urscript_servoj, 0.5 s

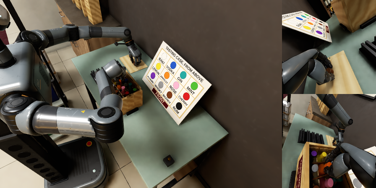R joints 85 51 -91 123 60 -40 39, 469 75 151, 1 1 -100, 43 90 1, 11, tips 17 32 124, 24 58 124, 6 60 125, -14 42 57. L joints 48 55 -47 60 106 -63 -66, 649 339 22, 0 1 -100, -42 91 0, 17, tips 17 -29 124, 25 -62 125, 6 -62 125, -13 -40 66. Torso joints 651. Base. Camera 347 -656 911, 21 60 -77, 94 -34 -1
servoj([1.4764, 0.8978, -1.5882, 2.1506, 1.0521, -0.6913, 0.6786]) # right
rq_move(227) # right
set_thumb([0.017, 0.032, 0.124]) # right
set_index([0.024, 0.058, 0.124]) # right
set_middle([0.006, 0.060, 0.125]) # right
set_ring([-0.014, 0.042, 0.057]) # right
servoj([0.8343, 0.9540, -0.8134, 1.0502, 1.8440, -1.1073, -1.1568]) # left
rq_move(211) # left
set_thumb([0.017, -0.029, 0.124]) # left
set_index([0.025, -0.062, 0.125]) # left
set_middle([0.006, -0.062, 0.125]) # left
set_ring([-0.013, -0.040, 0.066]) # left
set_torso([0.651])
set_base([0.000, 0.000, 0.0000])

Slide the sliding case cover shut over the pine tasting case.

servoj([1.4412, 0.8791, -1.6003, 2.1285, 1.0103, -0.6802, 0.6906]) # right
rq_move(255) # right
set_thumb([0.019, 0.053, 0.116]) # right
set_index([0.023, 0.048, 0.121]) # right
set_middle([0.006, 0.048, 0.119]) # right
set_ring([-0.013, 0.042, 0.056]) # right
servoj([0.8355, 0.9515, -0.8138, 1.0458, 1.8439, -1.1081, -1.1588]) # left
rq_move(255) # left
set_thumb([0.017, -0.040, 0.121]) # left
set_index([0.025, -0.056, 0.123]) # left
set_middle([0.006, -0.058, 0.123]) # left
set_ring([-0.013, -0.040, 0.063]) # left
set_base([0.000, 0.000, -0.0002])
